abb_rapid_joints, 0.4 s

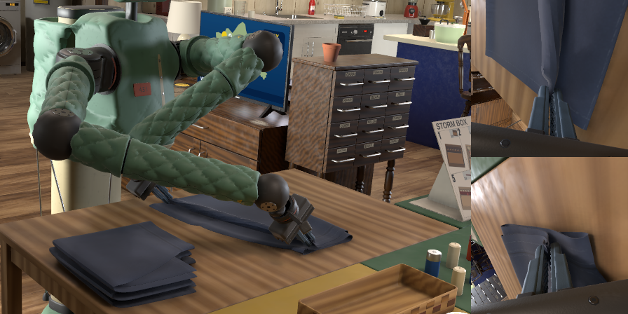R joints 83 51 -95 88 122 -48 33, 891 -234 29, 16 69 -71, -17 -69 -71, 6. L joints 105 -22 -116 100 -72 102 -79, 442 -249 29, 17 69 -70, -17 -68 -71, 4. Torso joints 573. Base. Camera 1677 -1735 694, -54 80 -27, 81 58 7
T_ROB_R: MoveAbsJ [82.9,50.9,-95.3,87.7,122.4,-47.6,33.1], vmax, fine, tool0;
T_ROB_R: g_MoveTo 5.9;
T_ROB_L: MoveAbsJ [104.9,-21.6,-115.5,100.1,-71.7,102.0,-79.4], vmax, fine, tool0;
T_ROB_L: g_MoveTo 4.3;
Set_torso [573.1];
Set_base [0.0,0.0,0.0];

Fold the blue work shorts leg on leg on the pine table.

T_ROB_R: MoveAbsJ [83.6,50.5,-95.2,87.9,122.0,-47.5,34.7], vmax, fine, tool0;
T_ROB_R: g_MoveTo 44.3;
T_ROB_L: MoveAbsJ [105.6,-20.5,-115.1,101.4,-71.5,102.2,-79.4], vmax, fine, tool0;
T_ROB_L: g_MoveTo 43.9;
Set_base [0.0,-0.2,0.0];
